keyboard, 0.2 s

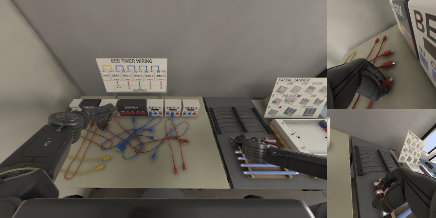R 379 572 228, -10 99 10, 71 0 71, 27, tips 13 19 104, 17 59 105, 3 59 105, -11 59 102, -23 62 91. L -427 692 416, -5 99 13, 93 0 37, 8, tips 13 -27 104, 17 -49 105, 4 -47 105, -11 -42 102, -23 -44 92. Base. Head 0 50. Camera 705, 0 77 64, 100 0 0

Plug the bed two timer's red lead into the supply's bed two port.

L> x8 thumb 0 0 1 little 0 1 0
